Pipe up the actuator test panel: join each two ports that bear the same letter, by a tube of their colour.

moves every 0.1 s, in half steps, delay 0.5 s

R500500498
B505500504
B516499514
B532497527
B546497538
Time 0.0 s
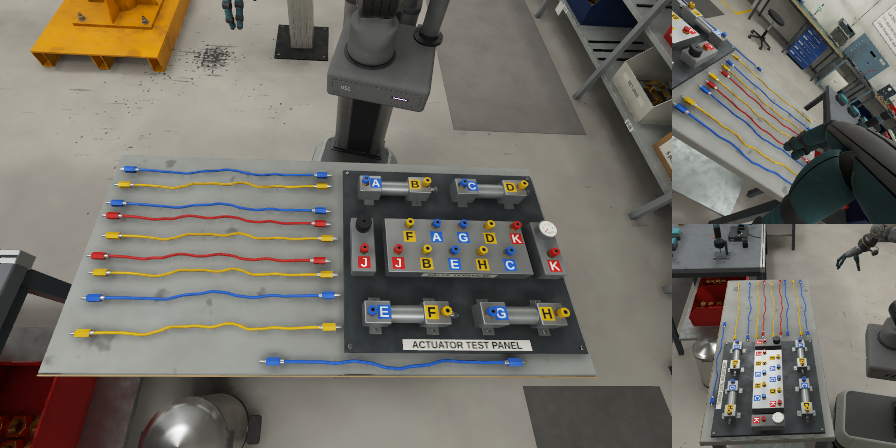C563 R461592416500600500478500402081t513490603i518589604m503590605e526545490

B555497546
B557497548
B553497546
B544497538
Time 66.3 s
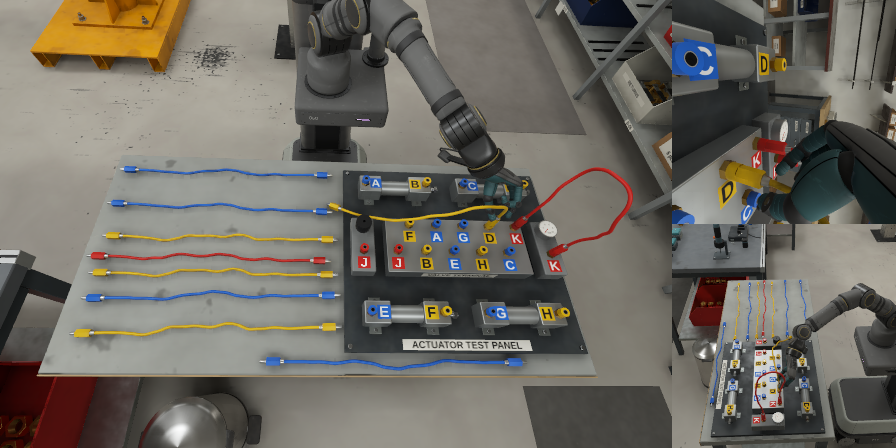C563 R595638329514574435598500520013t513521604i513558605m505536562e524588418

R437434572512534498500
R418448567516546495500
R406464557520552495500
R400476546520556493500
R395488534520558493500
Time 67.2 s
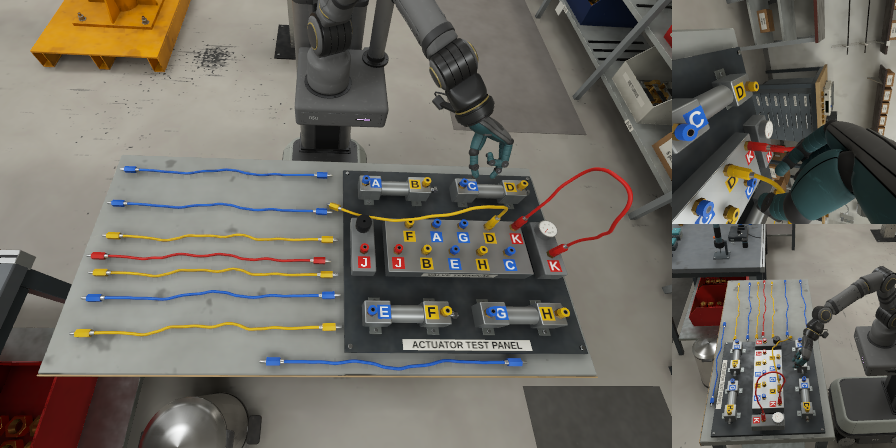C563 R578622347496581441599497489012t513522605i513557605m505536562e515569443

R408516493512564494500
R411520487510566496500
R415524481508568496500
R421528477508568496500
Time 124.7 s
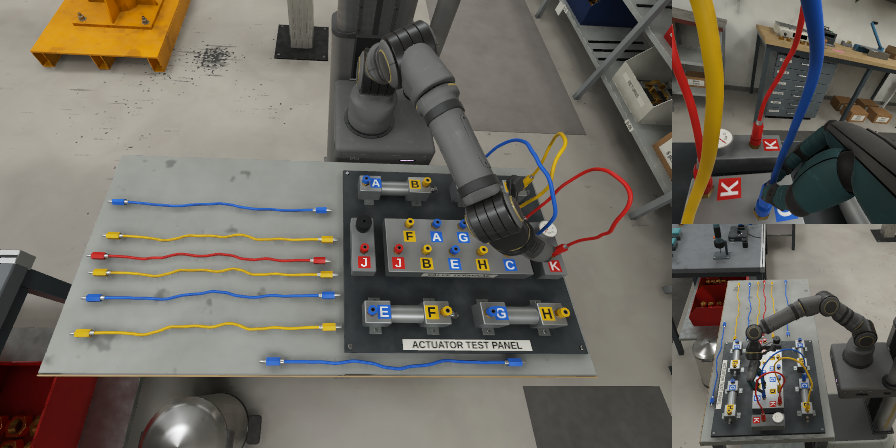C563 R602637312528587541582500443000t513530605i514548606m506537563e537586377

R500508502
R500512502m500500497
R500516502
R498518500m500500497
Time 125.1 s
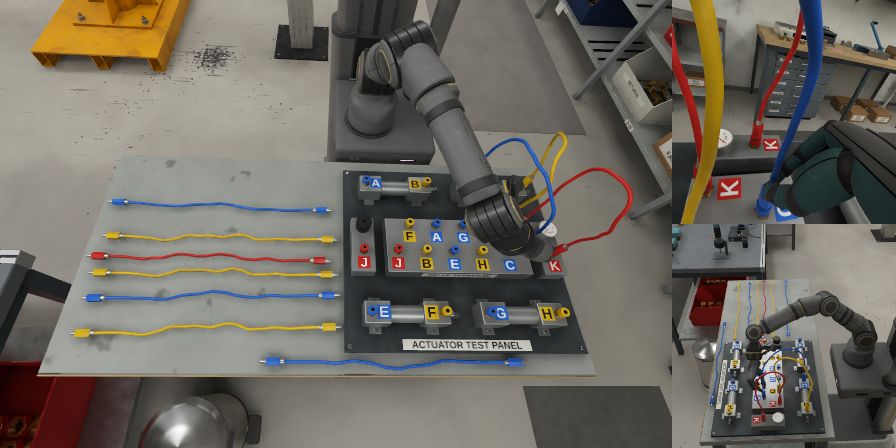C563 R602637312528587541582500443000t513532604i514547605m506537560e537586377

R498520500
Rm500500498
hold
hold
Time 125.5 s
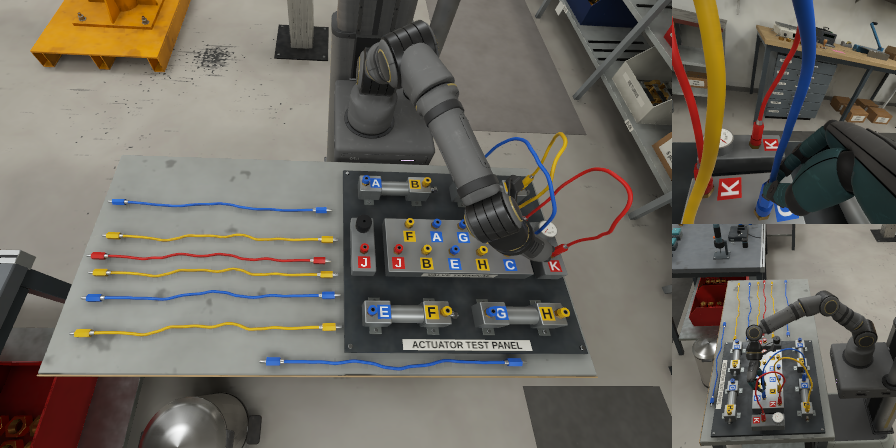C563 R602637312528587541582500443000t514532604i514547605m506537556e537586377

hold
hold
R500514500
R502518500
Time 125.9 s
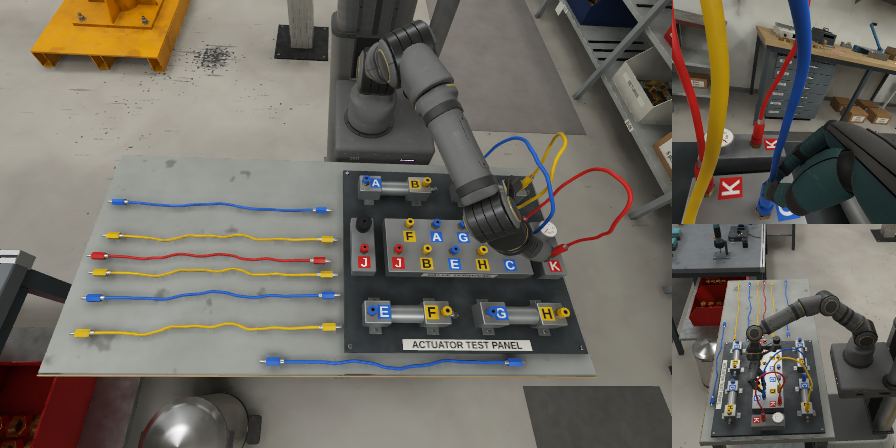C563 R602638312529587541582500443000t514532604i514547606m506537554e537586377

R502520498
R502522498
R502526500
R500528502
hold
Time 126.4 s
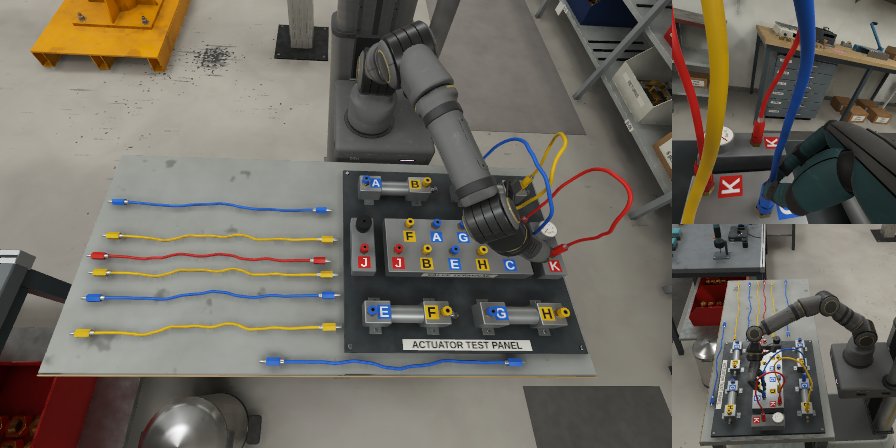C563 R602639312529587541582500443000t514532604i514547606m506537554e537586377

R500526502
R500514502
R500502500
R500494500
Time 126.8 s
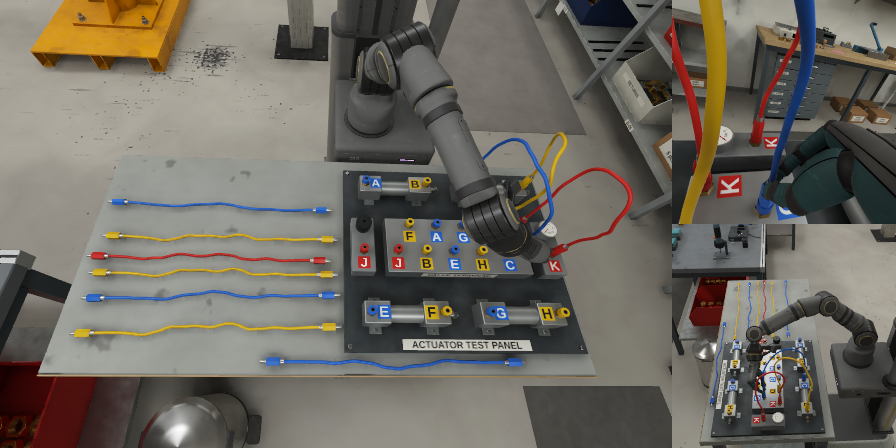C563 R602639312529587541582499443000t514532604i514547605m506537554e537586377

R500488500
R500488500
Rm500501499
R500490500
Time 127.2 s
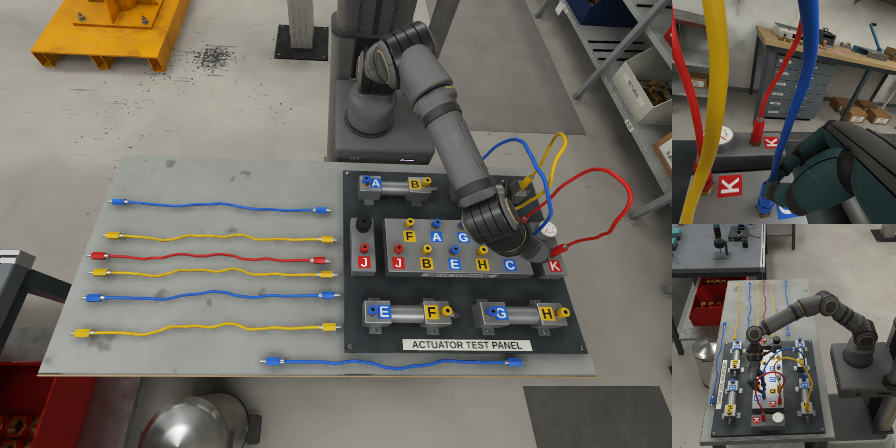C563 R602639312529587541582500443000t514532604i514547606m506537554e537586377

hold
hold
R500496500
R498502500t501519493i503481492
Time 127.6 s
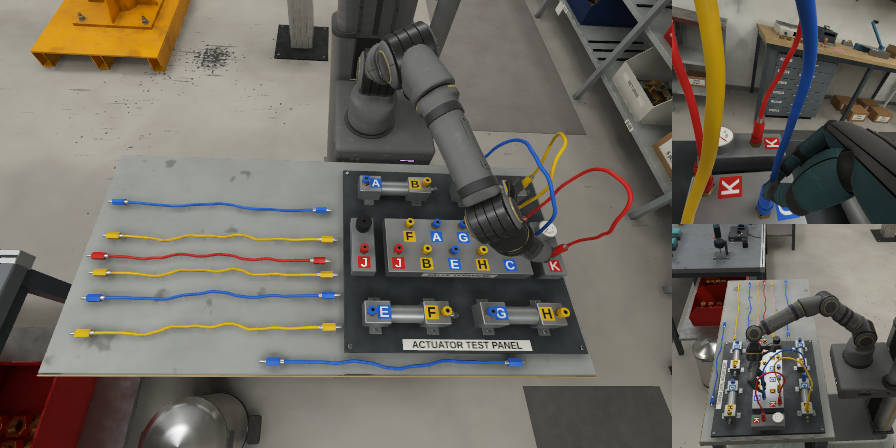C563 R602638312528587541582501443000t513532604i514547606m506537553e537586377

R498506500t501513495i502486494m500499501
R500510500m500499502
R500512500t501515495i502485494
R500514500t501516494i503484493m500500502
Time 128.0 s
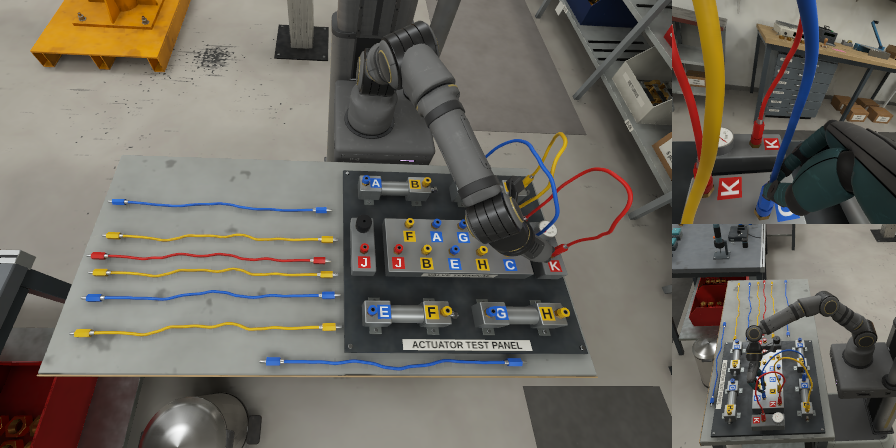C563 R602638312528587541582501443000t513532604i514547606m506538553e537586377

hold
Rt502518493i504482492
hold
Rt502520492i504480491m500500499
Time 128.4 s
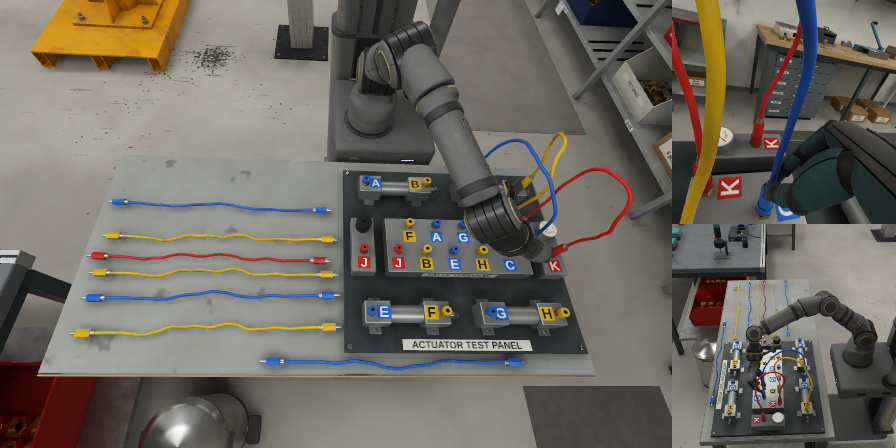C563 R602638312528587541582500443000t513532604i513547606m506537554e537586377

hold
Rt502522491i504478490
R500516502t502523490i504477489m500500499
R500522502t503524489i505476488
R502526502t502525489m500501499
R502528500
R502532500m500500499
R500534502
R498534504
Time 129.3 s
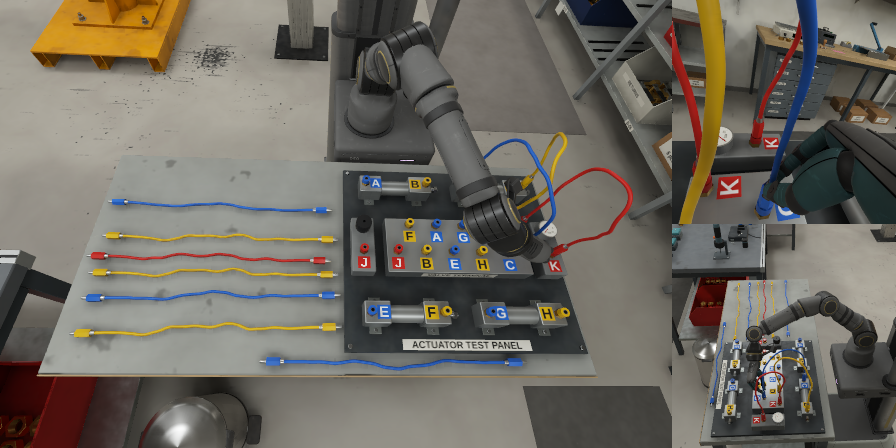C563 R602639312529587541582500443000t514532604i514547606m506537554e537586377

R498532504
R500518502
R502504500
R502494500
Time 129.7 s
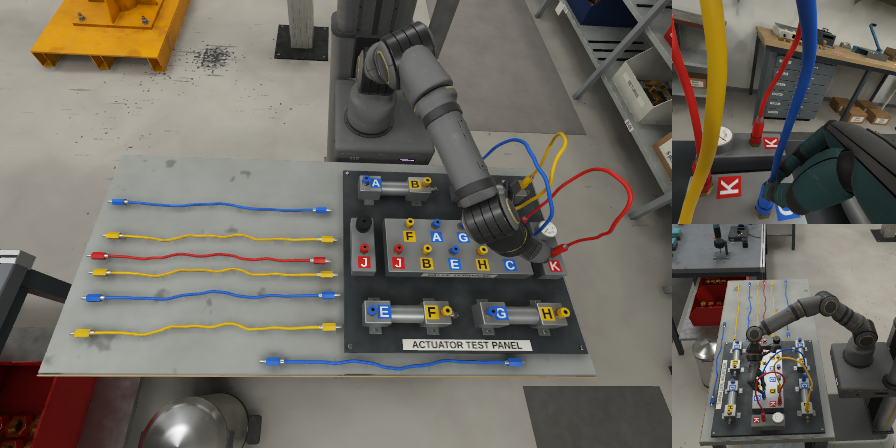C563 R602639312529587540582499443000t513532604i513547606m506538553e537586377

R500488500
R500488500
hold
Ri505475487
